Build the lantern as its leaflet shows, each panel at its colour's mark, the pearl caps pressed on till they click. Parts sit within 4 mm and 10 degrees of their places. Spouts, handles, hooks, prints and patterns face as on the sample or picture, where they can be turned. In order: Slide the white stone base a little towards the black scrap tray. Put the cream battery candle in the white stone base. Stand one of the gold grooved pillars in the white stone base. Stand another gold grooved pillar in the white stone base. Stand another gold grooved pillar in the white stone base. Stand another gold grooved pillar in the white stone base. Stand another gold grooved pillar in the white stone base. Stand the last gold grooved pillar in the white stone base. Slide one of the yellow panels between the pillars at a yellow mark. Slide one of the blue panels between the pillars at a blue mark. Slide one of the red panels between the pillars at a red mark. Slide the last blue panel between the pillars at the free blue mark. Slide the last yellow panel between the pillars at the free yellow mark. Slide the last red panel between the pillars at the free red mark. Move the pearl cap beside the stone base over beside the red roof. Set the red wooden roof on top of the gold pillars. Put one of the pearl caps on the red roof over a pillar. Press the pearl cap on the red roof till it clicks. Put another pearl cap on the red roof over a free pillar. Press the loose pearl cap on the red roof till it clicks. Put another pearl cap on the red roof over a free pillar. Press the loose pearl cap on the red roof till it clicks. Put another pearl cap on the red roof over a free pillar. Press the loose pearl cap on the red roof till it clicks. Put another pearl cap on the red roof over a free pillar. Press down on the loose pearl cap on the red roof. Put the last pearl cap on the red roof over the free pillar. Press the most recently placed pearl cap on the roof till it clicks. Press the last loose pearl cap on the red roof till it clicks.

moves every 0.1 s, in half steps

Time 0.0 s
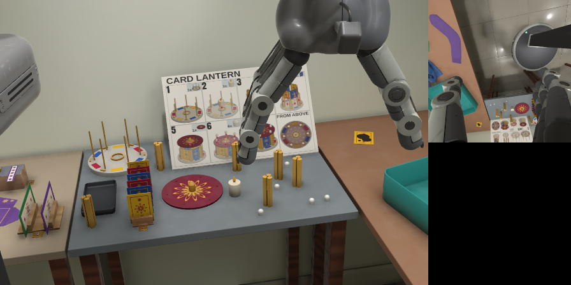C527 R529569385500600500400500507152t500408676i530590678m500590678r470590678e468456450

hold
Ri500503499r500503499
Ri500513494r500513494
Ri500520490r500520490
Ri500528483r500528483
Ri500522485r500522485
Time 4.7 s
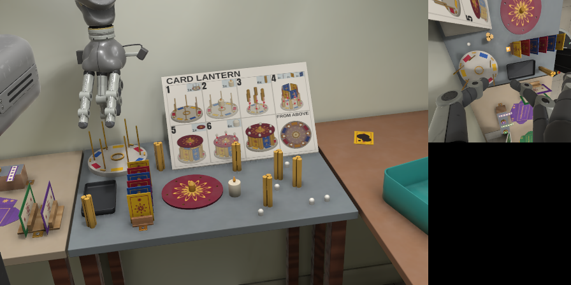C527 R427629545500599487496487401044t500465675i530625657m500532678r470625657e381500490

R473536537502490501500
R486522519502496501500
R496508507
hold
hold
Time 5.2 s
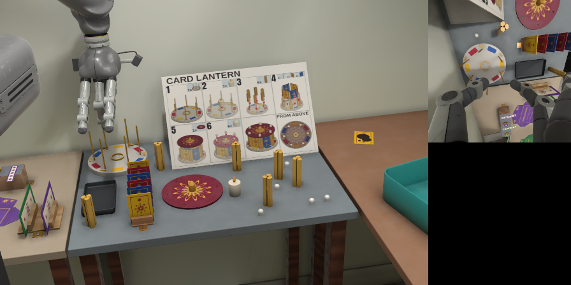C527 R423634550500599487501487401044t500465675i530625657m500533678r470625657e382506491

R500504500
R500524500
R501548498
R500566500
R500572500498500499500
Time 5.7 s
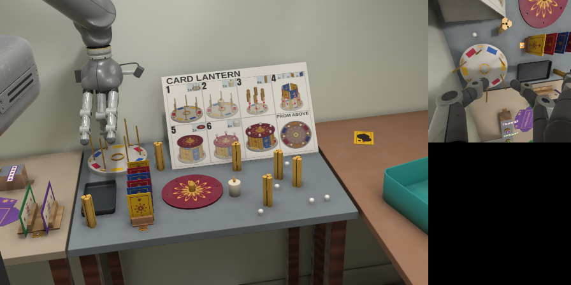C527 R423644550500599487501487401044t500465675i530625657m500533678r470625657e384513493

R500572500
R503566500500500500500
R503550500
R500534500
R498524499
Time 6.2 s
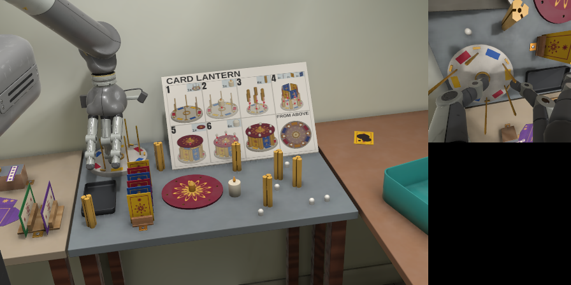C527 R424659550500599486501486401044t500465675i530625657m500533678r470625657e388527493

R498520499
R501512498
hold
R500502500t500499501
hold
hold
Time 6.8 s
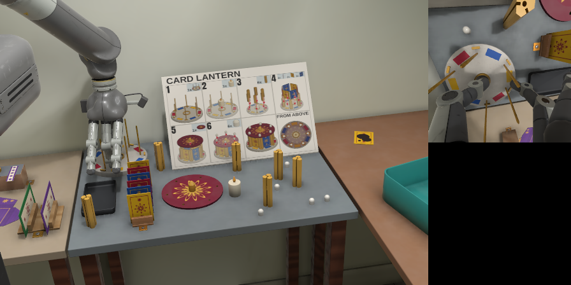C527 R424662550500599487501487401043t500466675i530625657m500533678r470625657e388529493

R498502490t500498501
R496502483
R494504476
R494504476497498500500
R494504476
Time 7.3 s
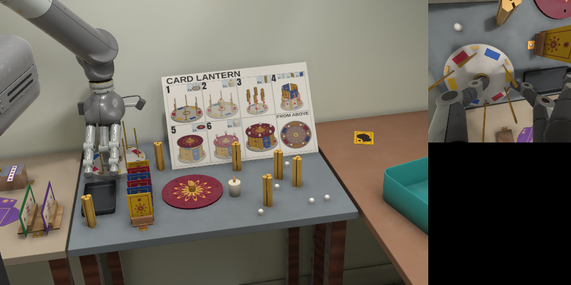C527 R423662546500599487502487401045t500464676i530625657m500533678r470625657e386526493

R493504478
R494504476
R496504478
R498504485
hold
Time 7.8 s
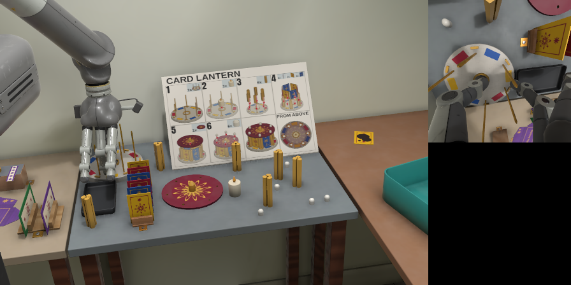C527 R422662542500599487502487401045t500464676i530625657m500533678r470625657e383523492

hold
R500476497
R498446499
R499424502t500501500
R501424498
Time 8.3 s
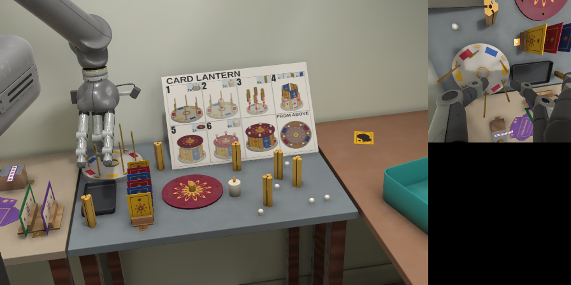C527 R421650541500599487502487401045t500464676i530625657m500533678r470625657e381515492

R504440498
R511460496498498499500
R536476489501496493500
R561486482503494487500
R587496473505490483500
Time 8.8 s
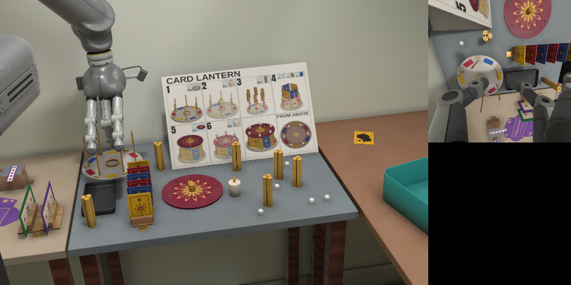C527 R432641538507599489505488401045t500465676i530625657m500533678r470625657e380506491

R605502465507486480500
R613506458508486478500
R615508454508486478500
R614514451509486481500
R610518450509486481500
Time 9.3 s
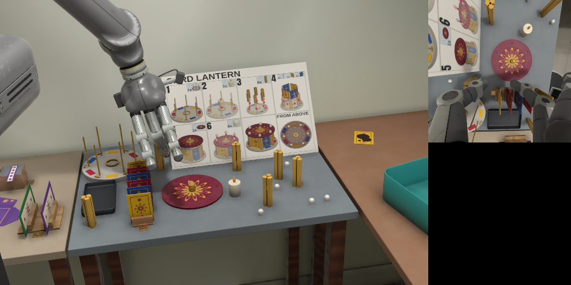C527 R463644527526596499517494402045t500465676i530625657m500533678r470625657e388503493

R593518454507488483500
R574518461508490485500
R566518467509492487500e585480506
R559518469506492487500e609476500
R549516471504494490500
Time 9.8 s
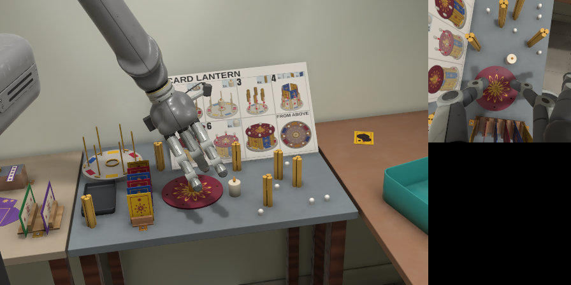C527 R483649517538592507525497403045t500465676i530625657m500533678r470625657e412498495

R544514477504494493500
R541512480505494494500e619484477
R540514482507494492500e596500478
R541520483507494492500
R536522486504496495500
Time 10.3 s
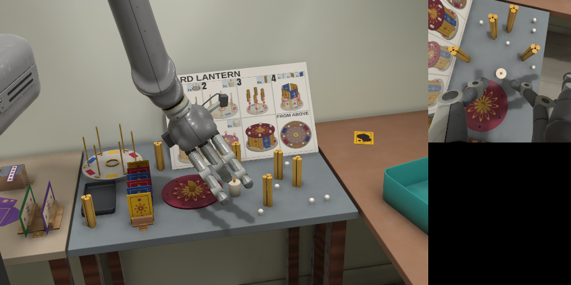C527 R495654512544589514531499405045t500465676i530625657m500533678r470625657e441496490

R519512493503498497500
hold
hold
hold
R511520502t500502500m500499500
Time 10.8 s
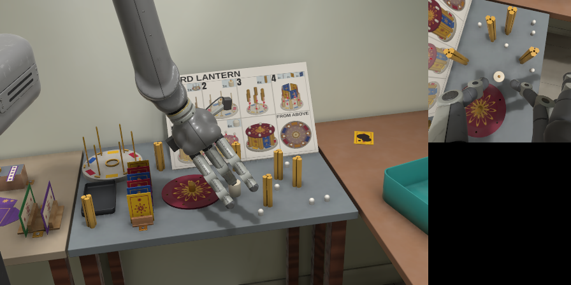C527 R496655512545588515531500405045t500465676i530625657m500533678r470625657e445497488

R519538506t500507498i500497502m500491498r500497502
R520542507t500503499i500501500m500497500r500501500
R516534506t500507498i500498501m500491498r500498501
R509518502t500500501i500502499m500502501r500502499
Rt500499501
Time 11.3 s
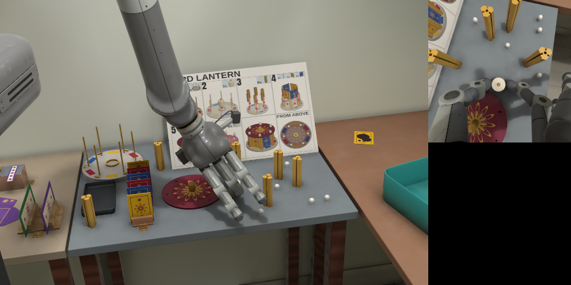C527 R500663513545588514531500405033t500470675i530625657m500526677r470625657e448507489

hold
hold
R500500500t500504500m500496500
Rt500505500m500490500
Rt500505500m500495500
Rt500505500m500495500
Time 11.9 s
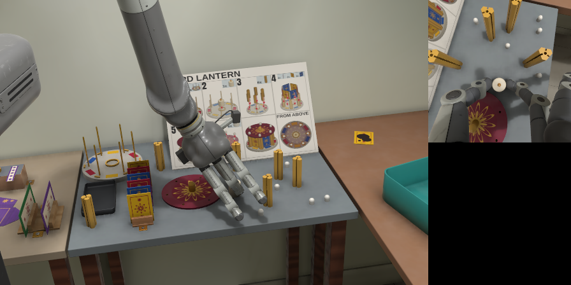C527 R500663513545588515531500405027t500473676i530624657m500523678r470624657e448507489

Rt500501500m500499500
Rt500505498i500499501m500491497r500499501
Rt500509497i500495504m500483494r500495504
Rt500513495i500491508m500479491r500491508
R500498500m500480492
R499484502t500513496i500492506r500492506
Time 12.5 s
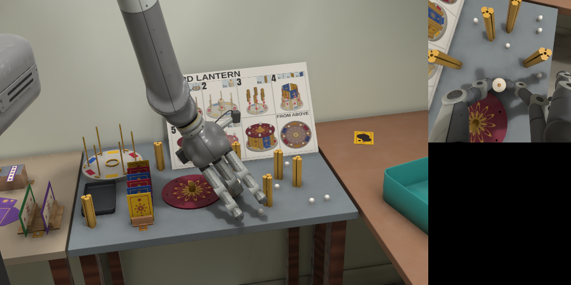C527 R500663513545588515531500405023t500475675i530616664m500521677r470616664e448507489

R494470500500498500500i500492506r500492506
R480464501500490500500i500492505r500492505
R459466501500482500500i500493505r500493505
R434462506500470500500
R413458509500458500500i500496502r500496502
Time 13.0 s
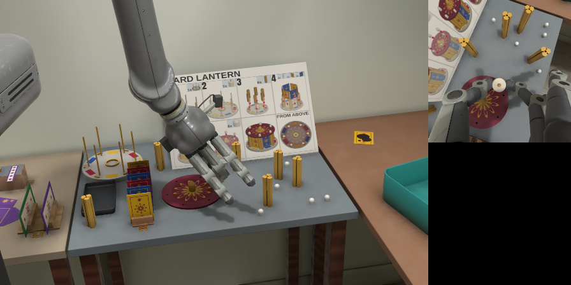C527 R489653514541588523548500412023t500475675i530607671m500521677r470607671e448496487

R400456511500452500500i500501499r500501499
R394456511499448502500i500502499r500502499
R393458513500444503500i500498501r500498501
R392458514502440501500
R394460518500436500500i500498501r500498501
